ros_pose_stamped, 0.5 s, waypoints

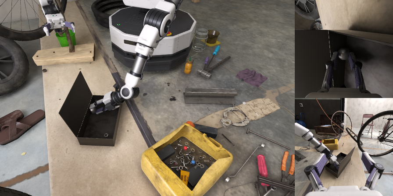R 552 -227 354, 63 78 -7, 78 -62 7, 96. L 654 -53 31, 24 -77 -59, -19 56 -81, 32. Camera 1151 399 713, -68 -25 -69, -36 93 2
right_pose: {position: {x: 0.5517, y: -0.2265, z: 0.3537}, orientation: {x: -0.648, y: -0.339, z: -0.625, w: 0.272}}
right_gripper: {position: 0.0960}
left_pose: {position: {x: 0.6537, y: -0.0528, z: 0.0310}, orientation: {x: -0.139, y: 0.880, z: -0.449, w: 0.067}}
left_gripper: {position: 0.0324}

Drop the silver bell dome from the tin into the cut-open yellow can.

right_pose: {position: {x: 0.5517, y: -0.2264, z: 0.3537}, orientation: {x: -0.648, y: -0.340, z: -0.625, w: 0.271}}
left_pose: {position: {x: 0.6507, y: -0.0475, z: 0.0405}, orientation: {x: -0.137, y: 0.880, z: -0.450, w: 0.066}}
left_gripper: {position: 0.0329}
